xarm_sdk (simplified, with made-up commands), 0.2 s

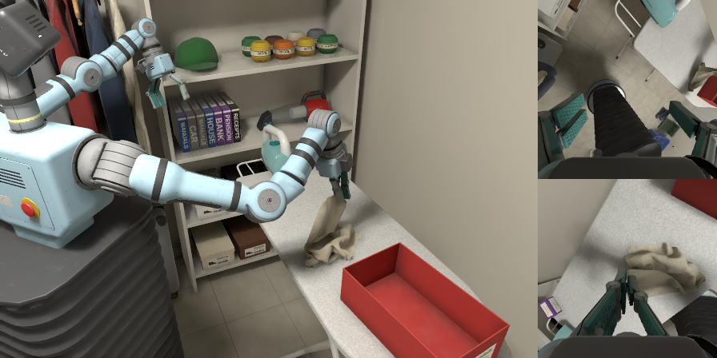R 424 -563 1022, 22 -17 -96, -97 10 -24, 2. L 520 17 1175, -8 -34 -94, -12 -93 35, 120. Camera -480 -766 1624, 78 36 -52, 40 -92 -3
right.set_servo_cartesian([423.9, -563.4, 1022.0, -165.9, -8.3, -97.8])
right.set_gripper_position(14)
left.set_servo_cartesian([520.0, 16.8, 1174.6, 159.3, 2.1, -8.2])
left.set_gripper_position(850)

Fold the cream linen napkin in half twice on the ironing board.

right.set_servo_cartesian([411.9, -566.7, 1057.7, -161.9, -6.8, -100.9])
right.set_gripper_position(16)
left.set_servo_cartesian([520.0, 16.9, 1174.9, 159.4, 2.0, -8.2])
